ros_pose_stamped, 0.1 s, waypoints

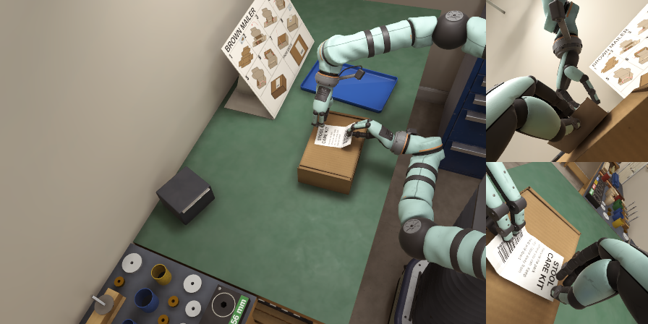R 609 -137 110, -1 -6 -100, 13 99 -6, 8, tips 13 29 104, 18 50 105, 4 50 105. L 520 -123 103, 85 4 -53, -53 -2 -85, 0, tips 14 -37 103, 18 -44 104, 4 -43 105. Base. Camera 394 608 996, 34 -48 -81, -90 -41 -13
right_pose: {position: {x: 0.6092, y: -0.1366, z: 0.1100}, orientation: {x: -0.065, y: -0.997, z: 0.030, w: 0.005}}
right_gripper: {position: 0.0082}
right_thumb: {thumb_x: 0.0128, thumb_y: 0.0293, thumb_z: 0.1041}
right_index: {index_x: 0.0176, index_y: 0.0504, index_z: 0.1052}
right_middle: {middle_x: 0.0037, middle_y: 0.0499, middle_z: 0.1050}
left_pose: {position: {x: 0.5199, y: -0.1234, z: 0.1032}, orientation: {x: -0.630, y: 0.607, z: -0.335, w: 0.351}}
left_gripper: {position: 0.0000}
left_thumb: {thumb_x: 0.0142, thumb_y: -0.0368, thumb_z: 0.1031}
left_index: {index_x: 0.0179, index_y: -0.0442, index_z: 0.1045}
left_middle: {middle_x: 0.0045, middle_y: -0.0430, middle_z: 0.1047}
base: {forward: 0.0000, left: 0.0000, turn_left: 0.000}

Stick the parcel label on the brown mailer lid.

right_pose: {position: {x: 0.5963, y: -0.1001, z: 0.0905}, orientation: {x: -0.067, y: -0.997, z: 0.028, w: 0.001}}
right_gripper: {position: 0.0080}
right_thumb: {thumb_x: 0.0128, thumb_y: 0.0290, thumb_z: 0.1042}
right_index: {index_x: 0.0176, index_y: 0.0505, index_z: 0.1052}
right_middle: {middle_x: 0.0037, middle_y: 0.0503, middle_z: 0.1051}
left_pose: {position: {x: 0.5197, y: -0.1227, z: 0.1040}, orientation: {x: -0.630, y: 0.607, z: -0.335, w: 0.351}}
left_gripper: {position: 0.0006}
left_thumb: {thumb_x: 0.0140, thumb_y: -0.0343, thumb_z: 0.1033}
left_index: {index_x: 0.0179, index_y: -0.0452, index_z: 0.1045}
left_middle: {middle_x: 0.0050, middle_y: -0.0454, middle_z: 0.1050}
